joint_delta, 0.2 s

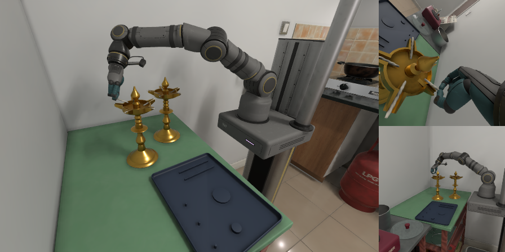R joints 5 53 -42 50 72 85 -110, 613 -123 257, 21 -8 -97, 39 92 1, 0, tips 15 32 90, 16 45 91, 5 37 55. Torso joints 576. Base. Camera 664 483 467, -44 -76 -48, -88 48 4

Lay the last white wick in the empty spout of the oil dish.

R504513509504503497491500t500503499i501496498m500500500 B500500500
